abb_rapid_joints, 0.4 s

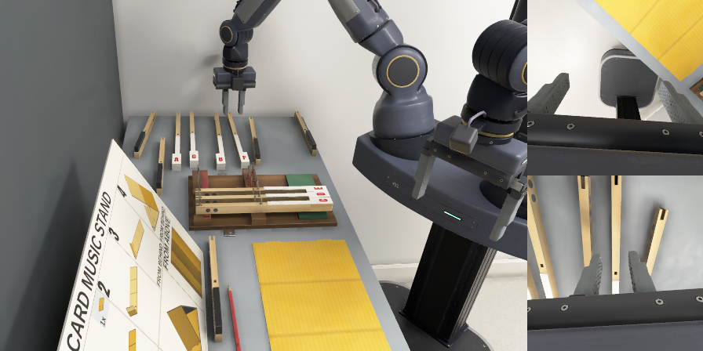R joints 49 29 -31 96 14 39 34, 193 -615 851, 0 0 -100, -89 45 0, 32. L joints -26 20 -9 99 -17 68 24, 428 144 1057, 0 0 -100, 0 -100 0, 110. Torso joints 530. Base. Camera 1021 337 1444, -60 -59 -54, -73 68 7
T_ROB_R: MoveAbsJ [48.6,29.0,-30.7,96.4,14.0,39.2,33.8], vmax, fine, tool0;
T_ROB_R: g_MoveTo 32.0;
T_ROB_L: MoveAbsJ [-25.5,19.6,-9.2,99.4,-17.2,67.9,24.1], vmax, fine, tool0;
T_ROB_L: g_MoveTo 110.0;
Set_torso [530.4];
Set_base [0.0,0.0,0.0];

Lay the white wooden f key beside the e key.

T_ROB_R: MoveAbsJ [50.8,31.9,-30.5,94.9,16.8,38.2,35.6], vmax, fine, tool0;
